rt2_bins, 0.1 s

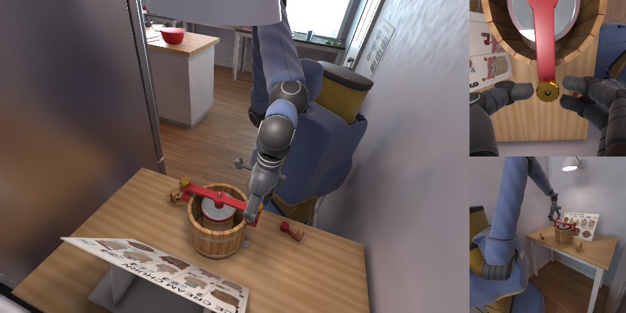R 514 303 217, 1 0 -100, -85 -52 -1, 37, tips 0 -31 158, 15 29 160, -15 29 160. Base. Camera 810 577 738, -44 -62 -65, -85 52 8

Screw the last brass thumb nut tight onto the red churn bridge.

0 128 128 128 128 128 169 193 128 128 128 128 128 128 128 128 128 128 128 128
